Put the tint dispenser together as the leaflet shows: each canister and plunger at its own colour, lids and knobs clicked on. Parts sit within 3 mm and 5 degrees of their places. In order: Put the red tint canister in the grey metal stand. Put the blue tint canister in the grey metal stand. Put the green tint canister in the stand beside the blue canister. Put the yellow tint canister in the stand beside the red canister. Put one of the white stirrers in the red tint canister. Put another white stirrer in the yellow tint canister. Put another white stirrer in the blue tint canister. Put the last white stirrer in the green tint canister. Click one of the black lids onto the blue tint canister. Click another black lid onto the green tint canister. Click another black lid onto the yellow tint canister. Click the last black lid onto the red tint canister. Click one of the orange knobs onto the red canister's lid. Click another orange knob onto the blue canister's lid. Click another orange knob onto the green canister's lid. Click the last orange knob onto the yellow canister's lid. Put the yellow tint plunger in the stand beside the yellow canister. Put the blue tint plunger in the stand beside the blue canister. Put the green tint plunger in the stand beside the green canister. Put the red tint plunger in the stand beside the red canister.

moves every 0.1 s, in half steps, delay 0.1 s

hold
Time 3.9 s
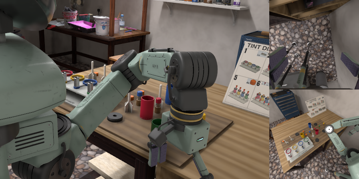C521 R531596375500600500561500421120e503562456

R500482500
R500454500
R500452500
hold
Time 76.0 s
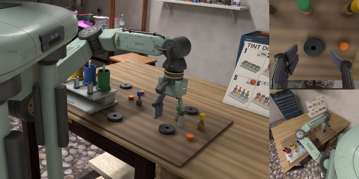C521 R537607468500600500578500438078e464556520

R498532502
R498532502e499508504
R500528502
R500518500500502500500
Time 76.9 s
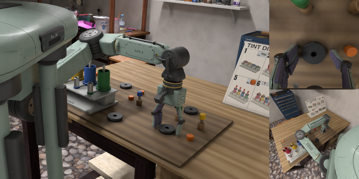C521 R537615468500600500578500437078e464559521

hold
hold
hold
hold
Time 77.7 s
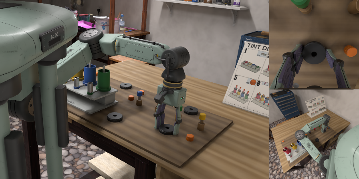C521 R537615468500600500578500437056e464559521

R491472508
R474458521
R456446535
R444440545
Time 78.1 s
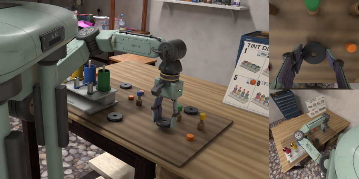C521 R532607473501600500578500437056e457556524

R438438551e426476518
R435438553e422476517
R433438554
R435442555
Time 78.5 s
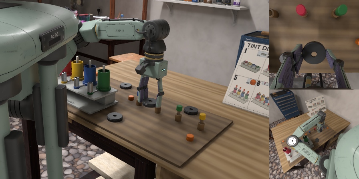C521 R518593484501600500578499437056e441551528

R433444556
R431446556
R430446558
R430448558
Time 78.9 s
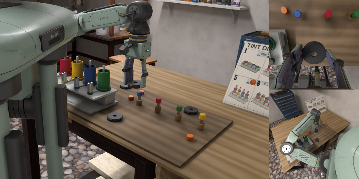C521 R503581496501600500578499437056e425551530

R430450558e432498497
R428452561e432500495
R426456561e431500493
R424462561e424490484
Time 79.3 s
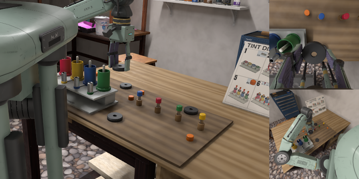C521 R487571509501600500578499437056e410552529

R424468561e417476469
R423476564e413474462
R423486564e420484465
R425502563e427500471
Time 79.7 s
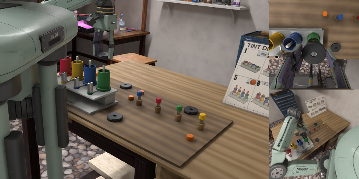C521 R471565523501600500577500437056e391548522

R432518558e437514478
R449528542e452518485
R470526524e469508488
R488516511e484498491
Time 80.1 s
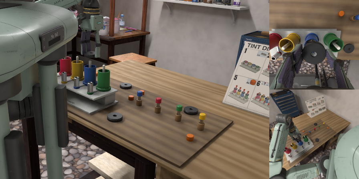C521 R459570532500600500577500437056e380551518

hold
R500500500
hold
R500500500
R500508500
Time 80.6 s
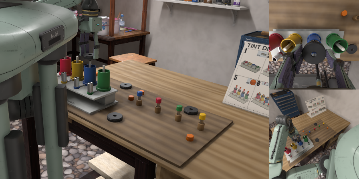C521 R459571532500600500578500437056e379550518

R500516500
R500520500
R500522500
R500526500
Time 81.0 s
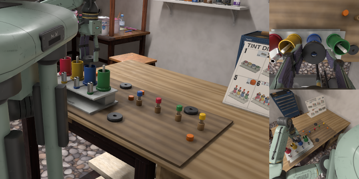C521 R459575533500600500577500437056e378552518

R500528500
R500528500
R500524500
R500520500
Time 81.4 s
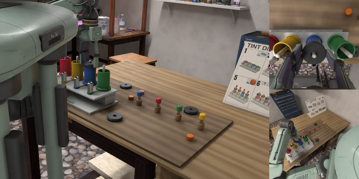C521 R459581532500600500577500437056e377556519

R500516500
R500514500
R500518500
R500518500
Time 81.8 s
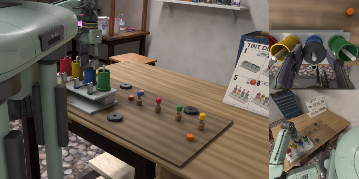C521 R459582532500600501578500437056e377557519

hold
hold
R500508502
R500502500498500500510
R500500500
